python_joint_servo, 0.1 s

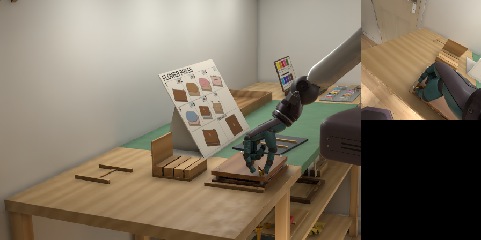R joints 70 72 56 123 -56 13 -11, 405 27 60, -20 29 -94, 83 56 0, 9, tips 12 29 125, 15 62 125, 6 44 74, -10 40 66, -22 39 60. Torso joints 790. Base. Camera -477 1111 505, 72 -66 -22, -68 -73 -4
arm.servo_j([1.214, 1.249, 0.975, 2.140, -0.983, 0.232, -0.194])
arm.gripper.move(0.009)
arm.move_thumb(0.012, 0.029, 0.125)
arm.move_index(0.015, 0.062, 0.125)
arm.move_middle(0.006, 0.044, 0.074)
arm.move_ring(-0.010, 0.040, 0.066)
arm.move_little(-0.022, 0.039, 0.060)
torso.move(0.790)
base.move(0.000, 0.000, 0.000)

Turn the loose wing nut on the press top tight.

arm.servo_j([1.116, 1.193, 0.906, 2.126, -0.943, 0.101, -0.067])
arm.gripper.move(0.000)
arm.move_thumb(0.016, 0.031, 0.125)
arm.move_index(0.015, 0.063, 0.125)
arm.move_middle(0.007, 0.044, 0.074)
arm.move_ring(-0.010, 0.041, 0.066)
arm.move_little(-0.021, 0.039, 0.059)
